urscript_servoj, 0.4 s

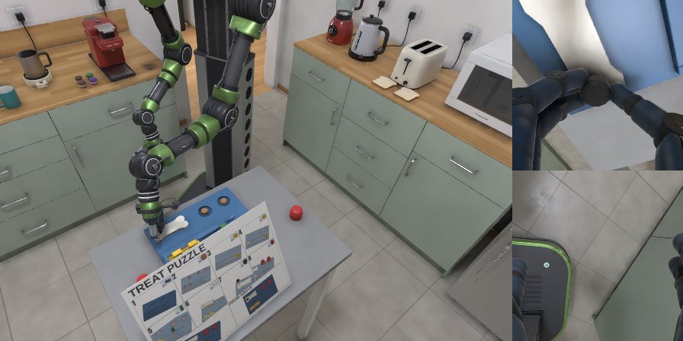R joints 1 -30 95 30 -62 55, 278 -205 720, 32 -22 -92, 21 -93 29, 126, tips 0 -75 146, 12 74 147, -12 74 147. L joints -9 22 75 -27 -68 -134, 653 175 916, -2 0 -100, 84 54 -2, 17, tips 0 18 145, 12 -16 146, -12 -16 146. Torso joints 727. Base. Camera 1088 693 1826, -65 -27 -71, -43 90 4
servoj([0.0139, -0.5234, 1.6602, 0.5169, -1.0810, 0.9672]) # right
rq_move(0) # right
set_thumb([0.000, -0.075, 0.146]) # right
set_index([0.012, 0.074, 0.147]) # right
set_middle([-0.012, 0.074, 0.147]) # right
servoj([-0.1623, 0.3901, 1.3034, -0.4786, -1.1945, -2.3471]) # left
rq_move(221) # left
set_thumb([0.000, 0.018, 0.145]) # left
set_index([0.012, -0.016, 0.146]) # left
set_middle([-0.012, -0.016, 0.146]) # left
set_torso([0.727])
set_base([0.000, 0.000, 0.0000])

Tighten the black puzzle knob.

servoj([0.0141, -0.5230, 1.6593, 0.5168, -1.0809, 0.9671]) # right
servoj([-0.1323, 0.3504, 1.3633, -0.3100, -1.0830, -2.6485]) # left
rq_move(214) # left
set_thumb([0.000, 0.020, 0.145]) # left
set_index([0.012, -0.019, 0.146]) # left
set_middle([-0.012, -0.018, 0.146]) # left
set_base([0.000, 0.000, -0.0001])
